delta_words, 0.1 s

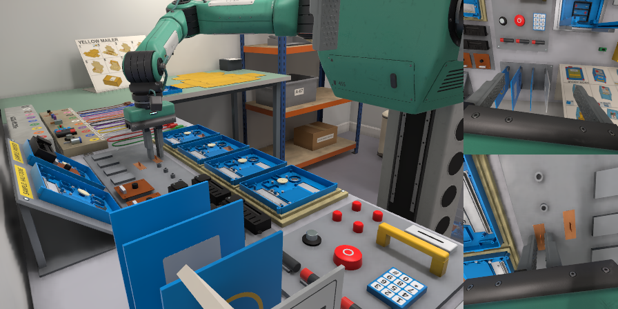R -203 296 776, 0 100 0, -82 0 -57, 13. L 107 14 246, 0 100 0, 47 0 -88, 110. Camera 307, -2 37 93, 100 5 0

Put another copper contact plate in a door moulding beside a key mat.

R right 0 close 13 L right 0 tipaway 0
